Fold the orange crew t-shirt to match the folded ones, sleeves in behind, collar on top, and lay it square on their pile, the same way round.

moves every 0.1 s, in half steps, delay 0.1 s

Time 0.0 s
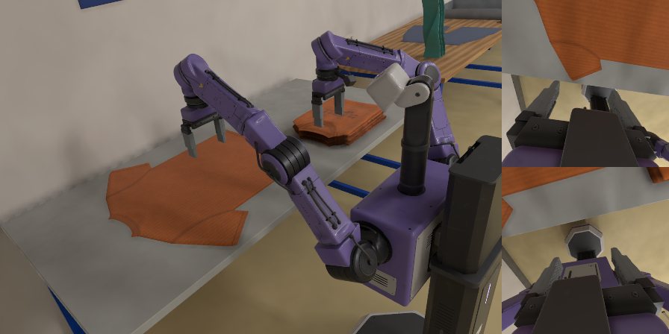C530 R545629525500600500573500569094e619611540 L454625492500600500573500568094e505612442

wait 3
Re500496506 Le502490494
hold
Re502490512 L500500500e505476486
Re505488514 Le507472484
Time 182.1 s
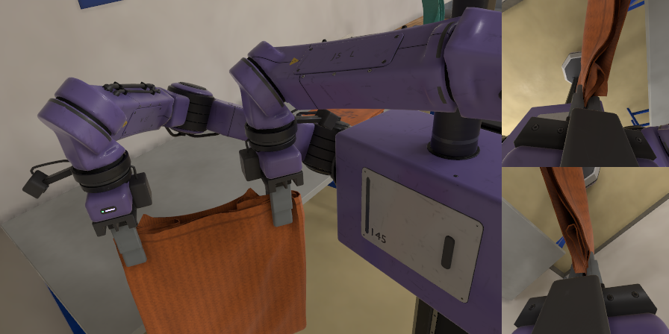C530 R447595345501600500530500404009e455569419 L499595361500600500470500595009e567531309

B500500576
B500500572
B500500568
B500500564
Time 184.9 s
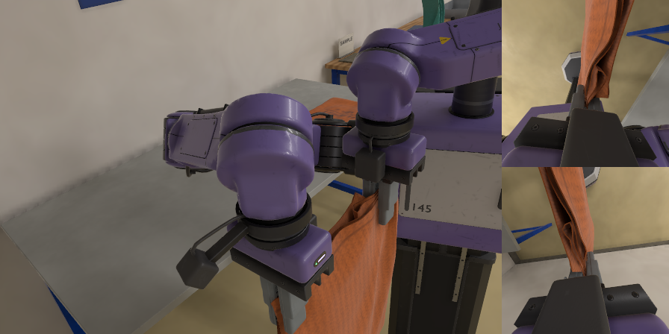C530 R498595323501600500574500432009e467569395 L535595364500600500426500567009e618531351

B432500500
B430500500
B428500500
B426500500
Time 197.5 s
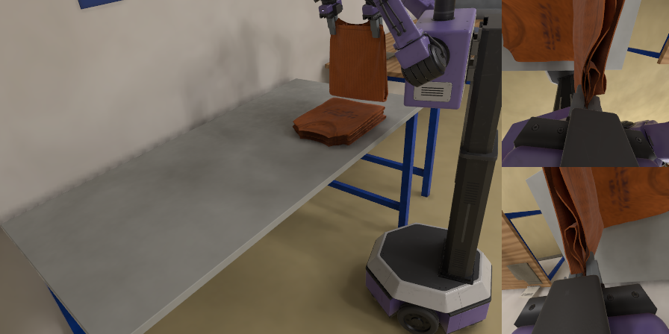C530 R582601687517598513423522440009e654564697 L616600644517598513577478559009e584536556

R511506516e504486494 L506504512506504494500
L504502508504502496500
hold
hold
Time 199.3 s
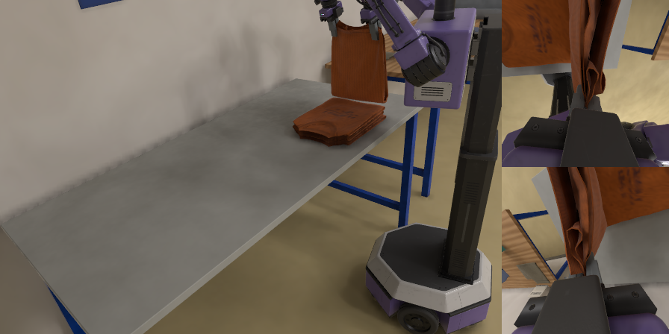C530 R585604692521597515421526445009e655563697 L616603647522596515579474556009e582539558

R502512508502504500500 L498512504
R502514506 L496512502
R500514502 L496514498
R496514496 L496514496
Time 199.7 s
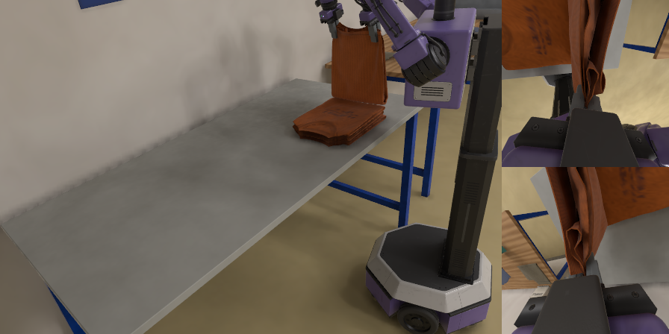C530 R585607693522596515420526446009e656564698 L616605647522597514580474554009e582540559

R492516490500500498500 L494516492
R488516486 L492516488502500498500
R483518485502498498500 L487518484502498498500
R481520481 L485520483
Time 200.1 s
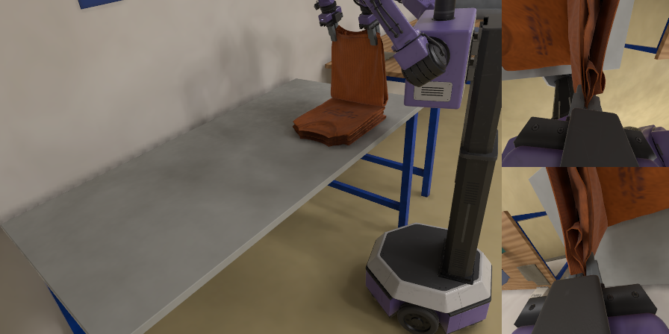C530 R583610692522596515420527446009e653565697 L614608646522596515580473554009e580540558

R479520477502498498500 L483522481502498498500e479506485
R479522477502496498500 L483522481502498498500e477506483
R477522477 L483524481502496498500e477506483
R475524475502496498500 L483524479502496498500
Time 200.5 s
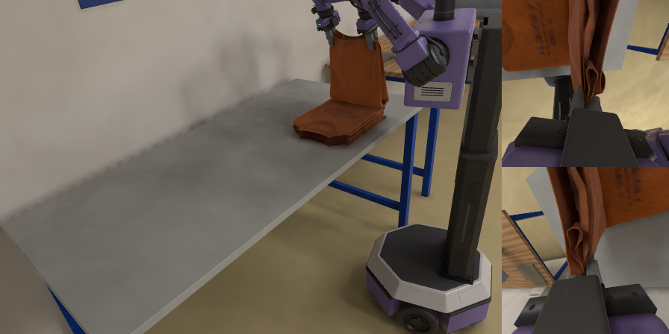C530 R580614688523596517422528445009e649566696 L612612643523596516578472555009e577540555

R473526471502496498500 L481526477502496496500
R473526469502494498500 L481526475502494496500
R471528465502494498500 L479530473502494496500
R469530463502494496500e457516484 L477532471502494496500
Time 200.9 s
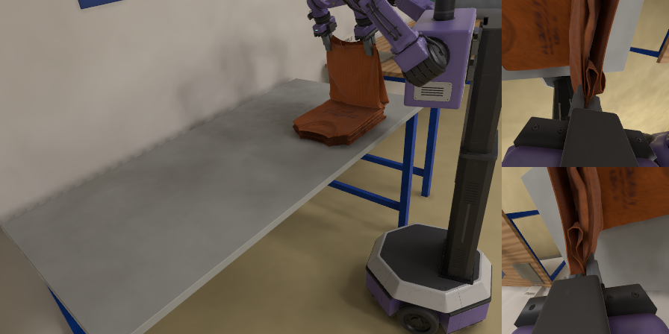C530 R576618684524595518423530443009e645567695 L609616639524596518576470557009e574541552

R467532463504494496500 L477536469504494496500
R463538461504492496500 L475540469504494496500
R461540459504492496500 L473544467504492496500
R460544457504492496500 L473546467504492496500
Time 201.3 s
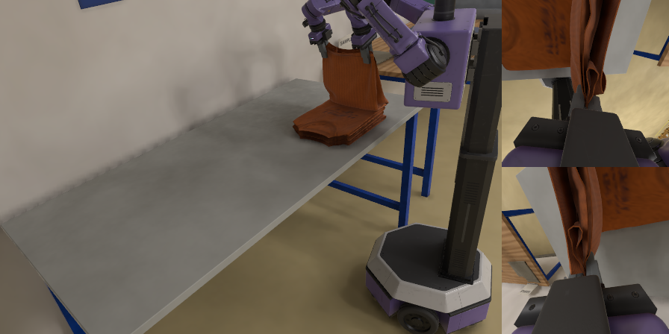C530 R569624677526594521427533440009e635570690 L604623634525595521573467560009e570542547

R462546457506494496500 L471548467504494494500
R463546459506494496500 L473548467504494494500
R465544461504494496500 L473546467504496496500
R467542463504494496500e455530470 L473544467504496496500
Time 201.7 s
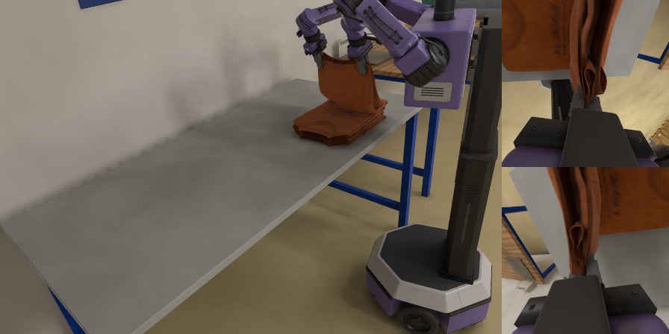C530 R563631671527593524430536439009e628573686 L600630629527593523570464562009e567544543

R467542463 L473544467504496496500e473518473
R467544463504496498500 L473544469504496496500e471522473
R467544463504496498500 L471544469504496496500e473522473
R469542465504496498500 L471544469e477522475
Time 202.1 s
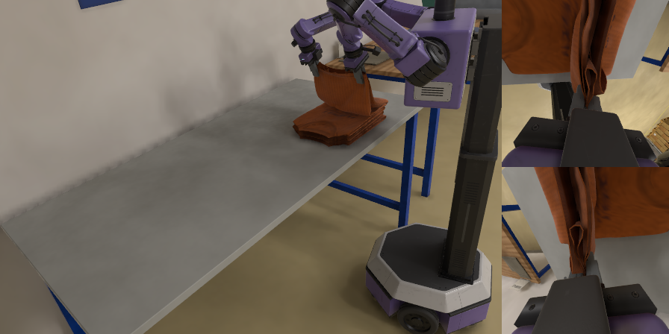C530 R557639664529592527432539437009e619579679 L595639623529592526567461563009e561547538

R471540467504498498500 L473542469504498498500e479520475
R473538469504498498500 L475538471504498498500e481520477
R475534471502498498500 L479536473e481518479
R477532475502498498500 L479532477502498496500
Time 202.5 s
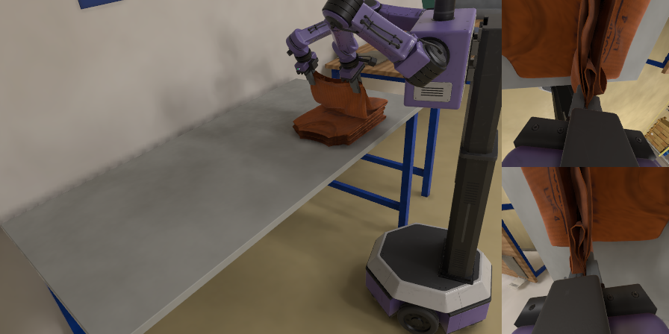C530 R553645659530591528434541437009e615582674 L591645619529591528566459563009e559550534

R479526479502498498500 L483526481502498498500
R485522483 L485520485502498498500
R492512490 L492512490
hold
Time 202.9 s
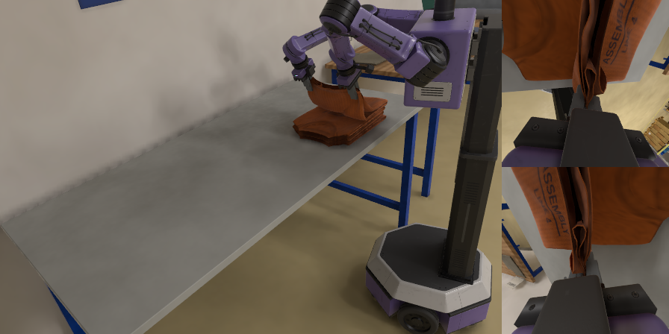C530 R549650655530591529435542437009e610586668 L588650615530591529565458563009e556553531

R500502500
hold
hold
hold
hold
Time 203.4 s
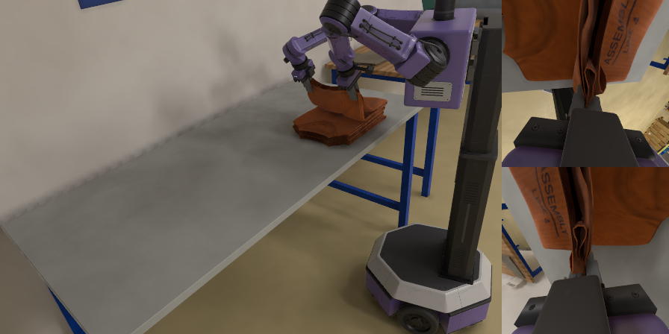C530 R549650655530591529435542437009e610587668 L587650615530591529565458563009e556553531

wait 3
R500498500502500498500
R502498502 L502500500
L502500502 B500500502
R504500502 L504500502 B501500504
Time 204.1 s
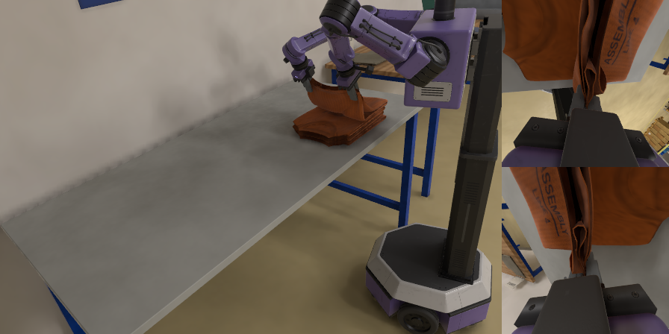C530 R549650655531590530435543437009e610587668 L588650615530591529565458563009e556553531

R506500502 L504500502 B501500506
R506500504500502500500 L504500502 B501500507
R510500508 L506500504500502498500 B502500509
R512500510500504500500 L510500506500504498500 B502500511
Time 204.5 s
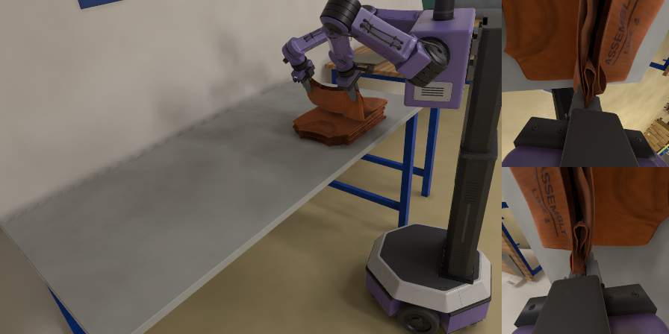C530 R548650654530590530436543436009e608586668 L587650615530591530564458564009e556553530

R516500513 L510500508 B502500512
R519500515500504498500 L512500508502504500500 B502500513
R523498517500506498500 L514498509502506500500 B503500514
R525498519500506500500 L516498511502506500500 B503500516
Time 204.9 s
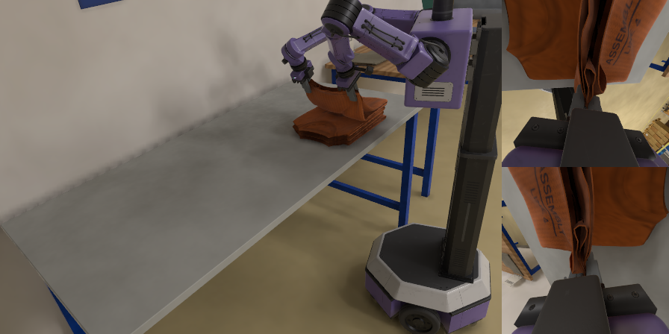C530 R547650653530590531437543435009e606585670 L586650614530591530563458565009e557553529

R527500523500508500500 L516498513500506500500 B503500518
R527500525500508500500 L519500515500508500500 B504500519
R531500527500508498500 L521500517500508500500 B504500519
R533498531500508498500e523498537 L523500519500510498500 B504500520
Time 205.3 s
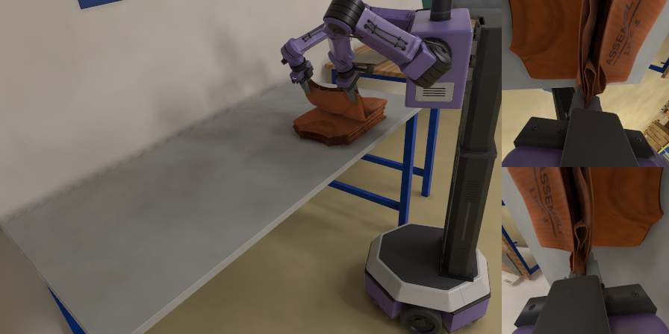C530 R546650651529591531437542435009e602583673 L586650613529591531563458566009e558553527

R535500533500510498500e527494539 L523500519500510498500 B504500522
R537498533500510500500e530492541 L525500519502510500500 B504500523
R539500535502510500500e529488539 L525500521502510500500 B504500523
R541500537502510498500e532492541 L527500521502510500500 B504500524
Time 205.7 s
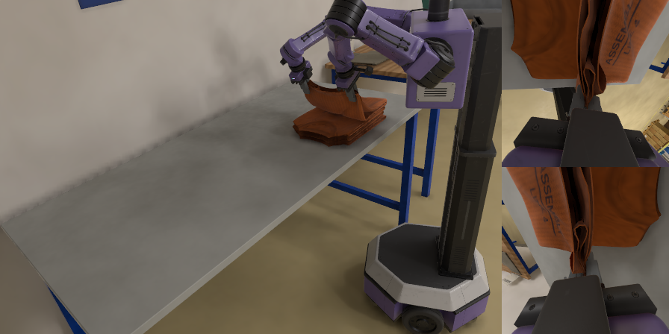C530 R545650650529591531438542434009e599582677 L586650612529591531562458566009e559554526

R543498538500512498500 L527498523500510500500 B505500524
R543500540500512498500 L527498525500510500500 B505500525
R544500542500512498500 L527500525500512498500 B505500525
R544500542500512498500 L529500525500512498500 B505500526
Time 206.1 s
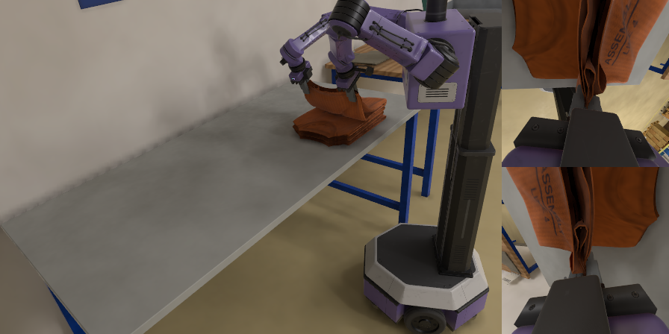C530 R545650650529591531438542434009e595581681 L585650612529591531561458567009e561555525

R544498542500512500500 L529500525502512500500 B505500525
R546498542500512500500 L529500525502512500500 B504500525
R546500544502512498500e540498545 L529498527502512500500 B504500525
R546498544502512498500 L531498527500512500500 B505500525
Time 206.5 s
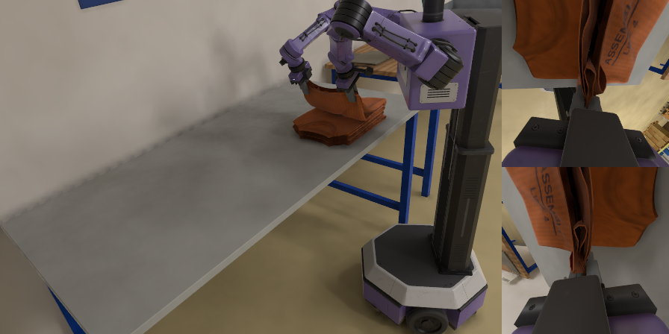C530 R545650650528591531438542433009e591579685 L585650612529591531561458566009e563556524

R546500544502514498500 L529500527500512498500 B505500525
R544500542500514498500 L527500527500512498500e495514528 B505500524
R544500542500512498500 L527500525500512498500e495514526 B504500523
R543498540500512500500 L529498525502512500500e497512526 B504500523
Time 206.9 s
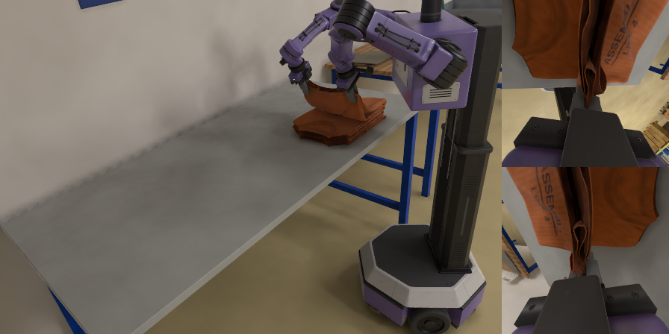C530 R545650650529590531438543434009e588579689 L585650612529591531561458567009e564557523

R543500540500512500500 L529500525502512500500e499508528 B504500522
R541500541500512500500 L527500523502512500500e499508526 B504500521
R539500539502510498500 L525500523500512500500e499508526 B504500520
R537500537502510498500 L523498523500510500500e499508526 B504500519
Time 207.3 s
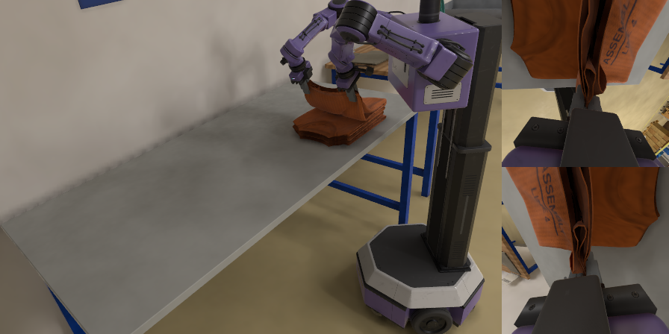C530 R545650650529591531438542434009e587579691 L586650612529590531562457566009e565558523

R537498535502510498500 L521498521500510500500e499508524 B503500518
R533498533500510498500 L521500519500508500500e499508522 B503500517
R533498533500510498500 L521500519500508500500 B503500515
R531500531500508498500 L519500517502508500500 B503500514
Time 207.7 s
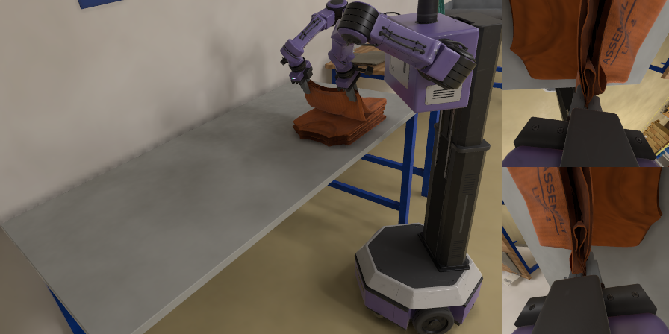C530 R546650651529590531438543434009e586580693 L586650613529591531562458566009e566559523

R527500529502508500500 L517500517502508498500 B502500512
R525500525502506500500 L517500515502508498500 B502500511
R523500521502506500500 L514498513500506500500 B502500509
R521500519500506498500 L512498512500506500500 B502500508
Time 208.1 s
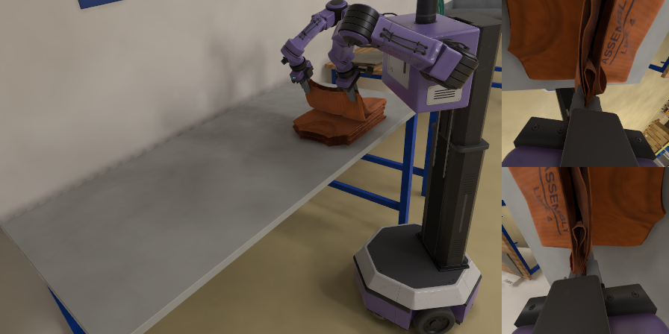C530 R547650653530590531437543435009e586581696 L586650614530590531563457565009e567561523

R517500517500506498500 L510500510500506500500 B501500506
R515500515 L508500508 B501500505
R512500512500504500500 L508500508
R510498510 L506500506500502500500
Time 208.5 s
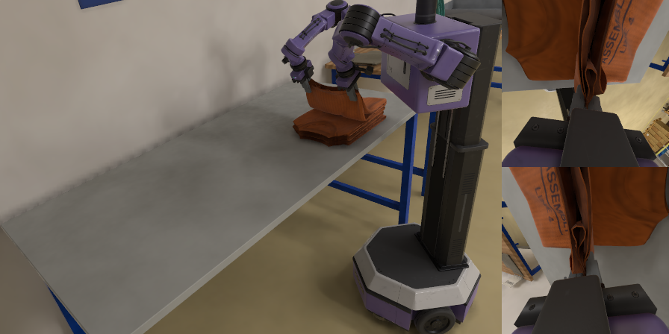C530 R548650654530590530436543436009e587582697 L587650614530591530564458564009e568561524

R506498508 L504500504
R506498506 L502500504500502500500
L502498502
hold
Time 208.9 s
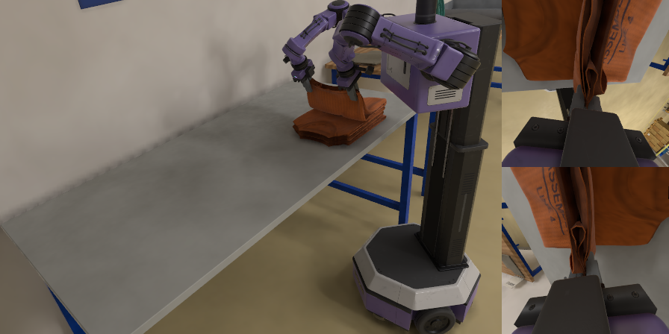C530 R549650655530591530435542436009e589582698 L587650615530591529565458564009e568561525

R500500500
hold
L500500500
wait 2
R496504494504500496500 L496504496504500496500
R492510490506500494500 L492510492506500494500
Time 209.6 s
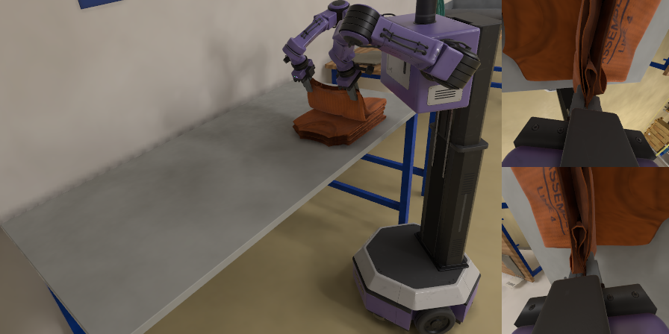C530 R549650655530591530435542437009e589582698 L588650615530591529565458563009e568562525

R485518485510500490500 L488518486510500490500
R481522481512500488500 L483522483514500488500
R479526479515498485500 L481526481515498485500
R479528477515498485500 L479528479517498483500
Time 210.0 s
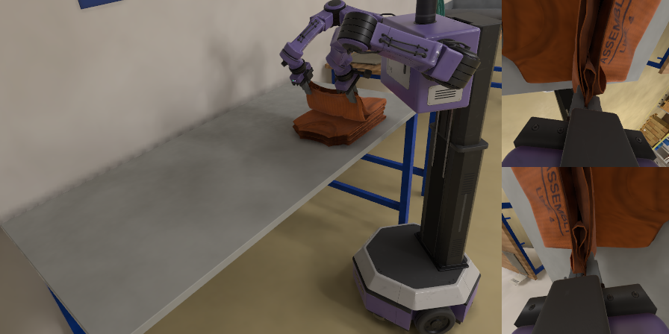C530 R547653653536587534438550439009e580580692 L585653613535587534562451561009e564568519

R477528477517498485500 L479530479517498483500
R477528477517498483500 L479530479517500483500
R477528479517500483500 L479528479515500483500
R479526479515500485500 L481528481515500483500
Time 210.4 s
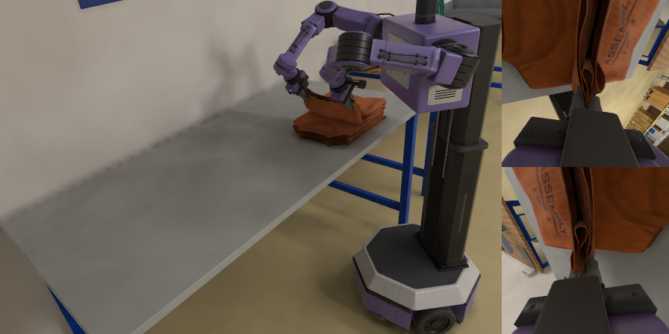C530 R543658649543579543444561444009e569580681 L582658610543580543557439556009e560579510

R481524481515500485500 L481526483515498483500
R483524483513498486500 L485526485515498485500
R485524485515498485500 L485524485515498485500
R485524483515498485500 L485524485515500485500
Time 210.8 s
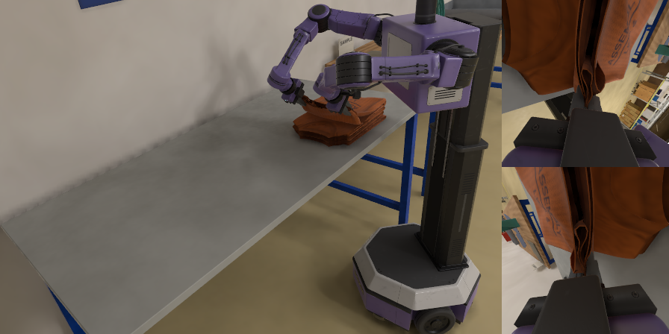C530 R540662646550571550450570450009e562582671 L579662607549571550550430551009e559590503

R485524483515500485500 L485524485515500483500
R485524483515500485500 L485524485515500483500
R486524487515500485500 L485524485515500485500
R488522486514498488500 L488522486515500485500
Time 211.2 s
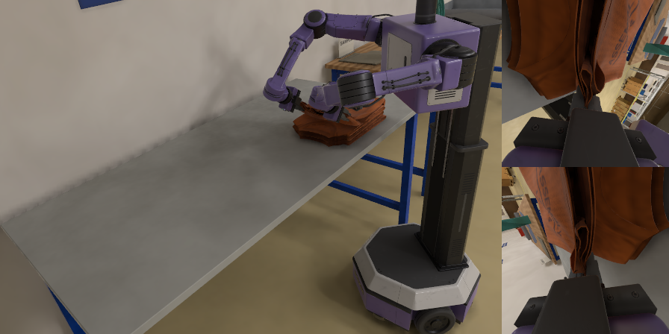C530 R537666643556562556457579456009e556586659 L576666605555562556544421544009e560601497

R488520488512498488500 L490520488514500488500
R490516488512498490500 L490518488512498488500
R490514490510500492500 L494516490510498490500
R492512492508500494500 L494512492508498492500
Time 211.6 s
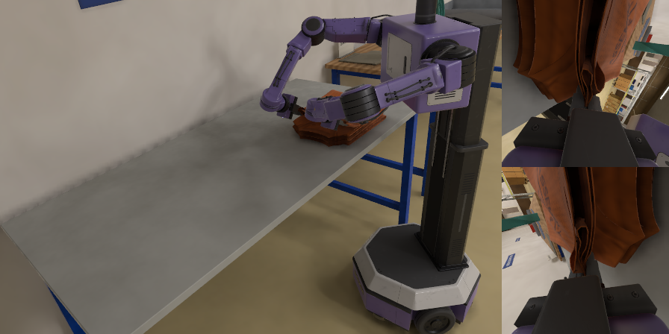C530 R535670641559553560463585462009e553590651 L574669603559553560537415538009e562608494

R496508494506500496500
L498504498
R500500498
hold
